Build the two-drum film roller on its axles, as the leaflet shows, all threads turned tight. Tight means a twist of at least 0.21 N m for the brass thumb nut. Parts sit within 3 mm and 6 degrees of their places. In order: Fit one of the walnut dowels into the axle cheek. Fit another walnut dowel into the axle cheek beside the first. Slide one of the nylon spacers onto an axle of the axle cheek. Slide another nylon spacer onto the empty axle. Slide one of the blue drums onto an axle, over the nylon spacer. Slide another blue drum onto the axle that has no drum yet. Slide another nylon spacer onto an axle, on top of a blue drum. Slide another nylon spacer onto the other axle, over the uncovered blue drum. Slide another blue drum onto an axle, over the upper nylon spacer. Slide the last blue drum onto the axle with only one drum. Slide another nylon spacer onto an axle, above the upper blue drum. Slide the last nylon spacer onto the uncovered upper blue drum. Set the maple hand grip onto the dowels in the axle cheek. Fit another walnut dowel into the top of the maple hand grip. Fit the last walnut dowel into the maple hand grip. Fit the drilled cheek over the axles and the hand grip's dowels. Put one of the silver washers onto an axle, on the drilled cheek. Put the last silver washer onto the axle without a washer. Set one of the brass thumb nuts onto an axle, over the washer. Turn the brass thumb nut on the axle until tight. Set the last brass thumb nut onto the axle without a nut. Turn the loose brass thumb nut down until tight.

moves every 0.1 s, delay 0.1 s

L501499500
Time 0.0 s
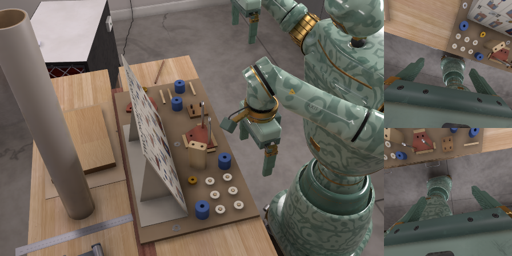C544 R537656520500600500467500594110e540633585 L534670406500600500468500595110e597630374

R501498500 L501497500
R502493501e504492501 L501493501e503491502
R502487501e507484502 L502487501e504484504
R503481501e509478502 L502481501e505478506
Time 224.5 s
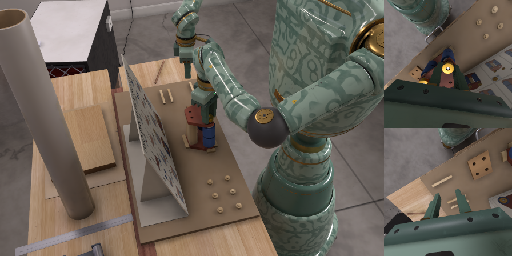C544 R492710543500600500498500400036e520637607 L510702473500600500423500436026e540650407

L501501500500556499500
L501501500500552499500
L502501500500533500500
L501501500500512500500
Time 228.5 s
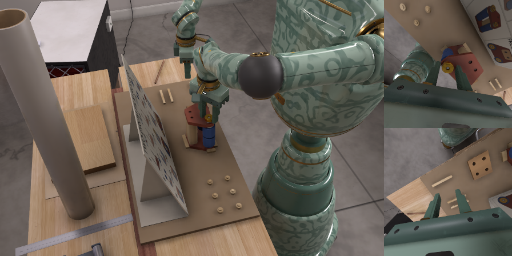C544 R492710543500600500498500400036e520637607 L510702473500600500421500561036e533616412

L501499500500500500464
hold
hold
hold
hold
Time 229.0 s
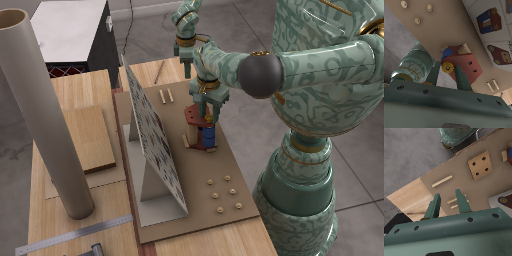C544 R492710543500600500498500400036e520637607 L510702473500600500420500560036e533616412

hold
L500500500500504500500
L500500500500523500500
L500500500500544500500
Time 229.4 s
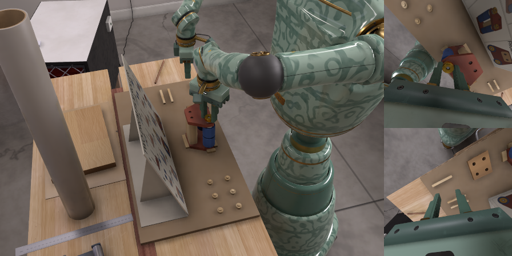C544 R492710543500600500498500400036e520637607 L510702473500600500421500561026e533616412

L500500500500555500500
L500500500500557500500
L500500500500557500500
L500500500500557500500
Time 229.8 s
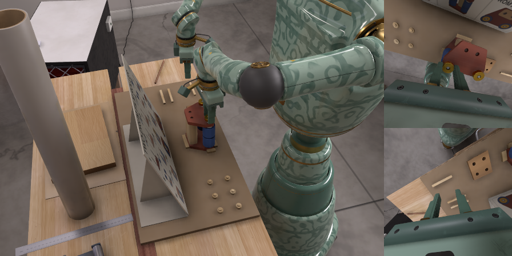C544 R492710543500600500498500400036e520637607 L510702473500600500480500598026e534621410

L500500500499557500500
L500500501499557500500e502517497
L500500501499557500500
L500501501500556500500
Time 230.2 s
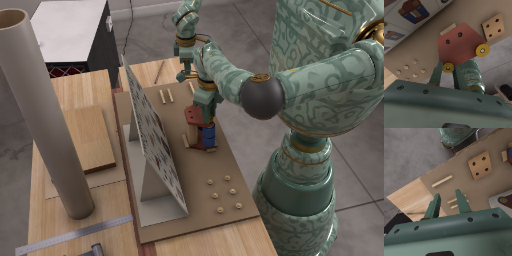C544 R492710543500600500498500400036e520637608 L510702473500600500568500574026e535629407

L500501501500556500500
L501501501500556500500
L501501501499557500500
L501501501500557500500
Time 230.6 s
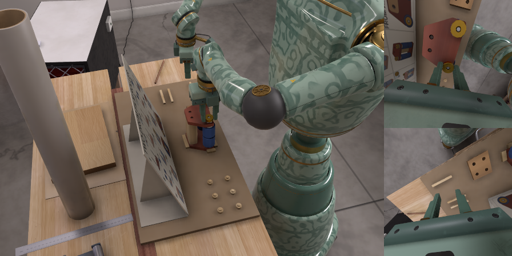C544 R492710543500600500498500400036e520637608 L510702473500600500599500511026e536633407

L501501501500557499500
L501501500500557499500
L501501500500558500500e504516500
L501501500500558500500
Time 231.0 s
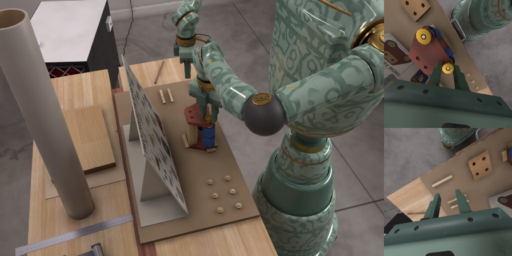C544 R492710543500600500498500400036e520637608 L510702473500600500569500427027e537640407

L501500500500558500500
L501500500500557500500
L501500500500557500500
L501501500500558500500
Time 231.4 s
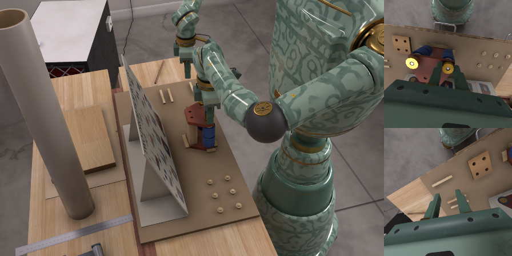C544 R492710543500600500498500400036e520637608 L510702473500600500493500400028e539645407

L501501500500557500500e505515502
L501501500500554500500
L501500501500535500500
L501500501
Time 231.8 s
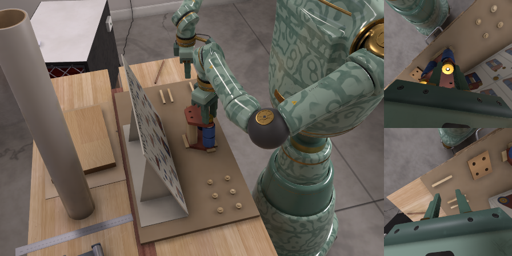C544 R492710543500600500498500400036e520637607 L510702473500600500429500429027e540649407

hold
hold
hold
hold
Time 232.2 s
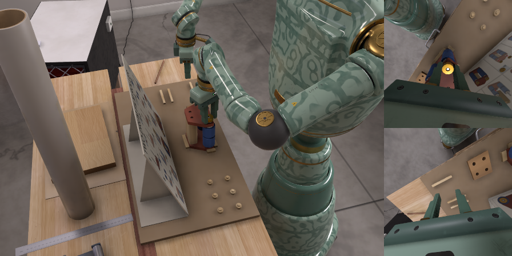C544 R492710543500600500498500400036e520637607 L510702473500600500422500437027e540650407

hold
hold
hold
hold
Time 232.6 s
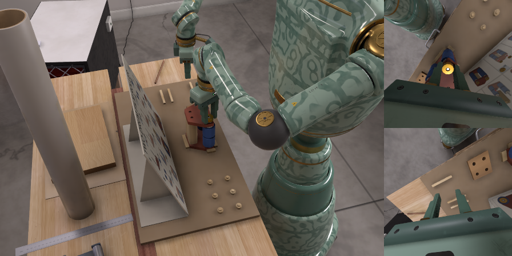C544 R492710543500600500498500400036e520637607 L510702473500600500422500437027e540650407

L501500501500503500500
L501500501500516500500
L501500501500529499500
L501500501500536499500
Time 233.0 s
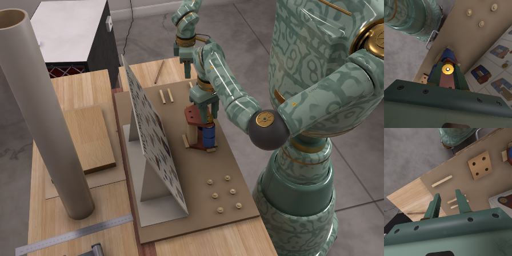C544 R492710543500600500498500400036e520637607 L510702473500600500414499449027e540650408

L501500501500537499500
L501500501501536500500
L501500501501535500500
L502500500500522500500e503508502
